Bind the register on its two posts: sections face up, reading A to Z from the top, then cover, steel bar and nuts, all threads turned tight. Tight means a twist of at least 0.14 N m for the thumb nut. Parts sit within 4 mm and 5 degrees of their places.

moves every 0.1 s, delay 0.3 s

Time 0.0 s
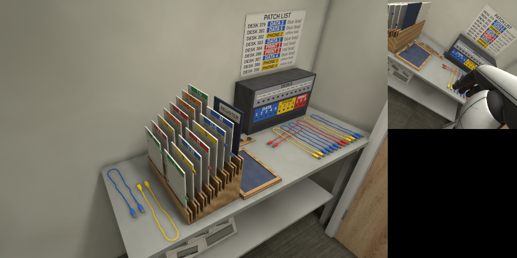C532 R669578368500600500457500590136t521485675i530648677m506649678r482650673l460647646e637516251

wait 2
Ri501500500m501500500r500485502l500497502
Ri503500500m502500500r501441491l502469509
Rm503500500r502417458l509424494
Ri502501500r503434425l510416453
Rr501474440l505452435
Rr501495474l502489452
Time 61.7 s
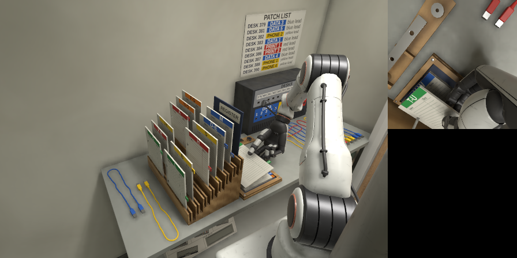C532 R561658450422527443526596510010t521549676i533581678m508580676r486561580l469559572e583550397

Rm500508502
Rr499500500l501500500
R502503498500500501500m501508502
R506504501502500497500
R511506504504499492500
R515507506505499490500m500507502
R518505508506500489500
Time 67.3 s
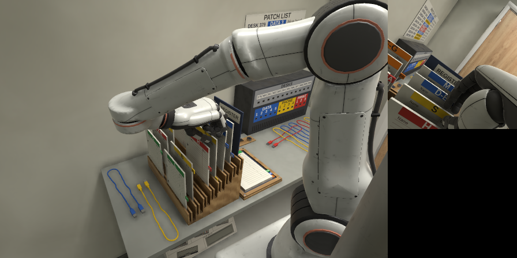C532 R511600401541587526575451545013t521550676i534583678m509585678r486557594l470556584e550517333

Rt501504499i499497499m500498499r500500499
Rt502516495i498493497m499494497r500501496l501500497
Rt503526490i497490495m499490495r500500496
Rt503528489i497488495m499488494r500500496l501501496
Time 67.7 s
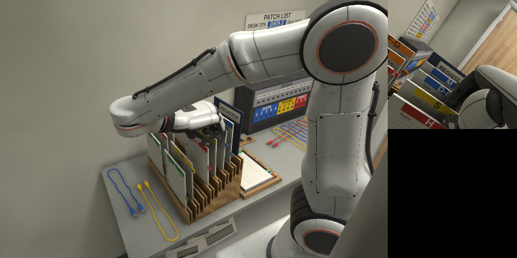C532 R511603401541588525575452546005t521553677i534578678m509579678r486557594l470556584e550517334

Ri498487495r500500496l501501496
Rr500500496
Rm499488494r499501496l500501497
Rr499501496l500501497
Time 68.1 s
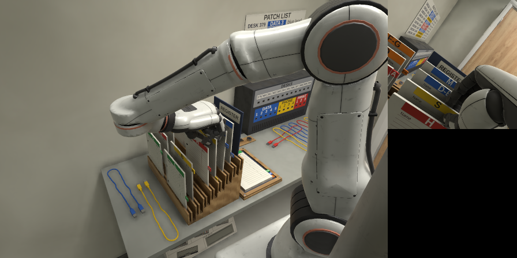C532 R511603401540588525575453546001t521556676i533578678m509578677r486557589l470556580e550517334

hold
R502499501500500501500r500501496l500501497
R504494502497500505500
R506488503494500511500
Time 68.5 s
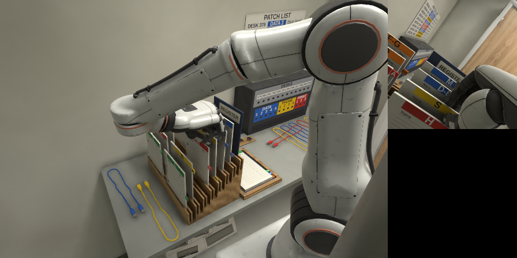C532 R511603401540588524575453546001t521556676i534577678m509578677r486558584l470558576e550517334

R509480505490500518500r500502498l500501498
R512473506488500522500
R513467506489499521500i497491496m499492496r499502499
R511462505491499517500
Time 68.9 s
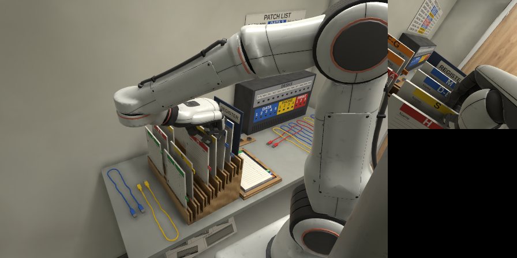C532 R511601402533592520579461548000t521555676i534576677m509576677r486558581l469559573e555516332

R511452506494500512500
R514443508495501509500
R516437510496500508500
R517435510496500508500
